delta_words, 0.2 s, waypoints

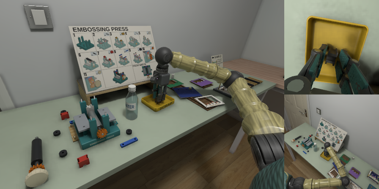R 114 413 715, 0 100 0, -53 0 85, 32. Base. Camera 458, 2 49 87, 100 -5 0

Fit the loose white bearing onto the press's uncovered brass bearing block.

R up 4 tipaway 0 B500500500
